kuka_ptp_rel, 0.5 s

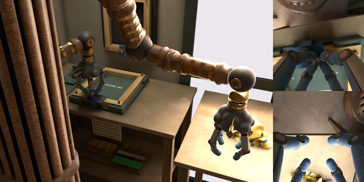R joints -17 39 112 114 144 95 25, 267 -607 138, 0 0 -100, 63 77 0, 65, tips 0 -42 179, 42 0 179, 0 42 179, -42 0 179. L joints -42 -11 20 110 4 -99 -26, 441 123 69, 0 0 -100, -66 75 0, 19, tips 0 20 179, 18 0 179, -2 -19 179, -18 0 179. Torso joints 604. Base. Camera -626 -723 895, 75 41 -52, 48 -88 -1

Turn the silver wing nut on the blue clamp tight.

R: PTP_REL {A1 0.05, A2 -0.03, A3 0.02, A4 0.02, A5 0.06, A6 0.04, A7 -0.06}
R: GRIP(64.9)
L: PTP_REL {A1 3.45, A2 0.29, A3 -3.03, A4 -0.10, A5 -0.92, A6 -0.33, A7 24.32}
L: GRIP(0.0)
L: SET_thumb({thumb_x 0.0, thumb_y 1.3, thumb_z -0.1})
L: SET_index({index_x 1.7, index_y 0.1, index_z -0.2})
L: SET_middle({middle_x 0.6, middle_y -2.5, middle_z 0.1})
L: SET_ring({ring_x -1.9, ring_y -0.1, ring_z 0.0})
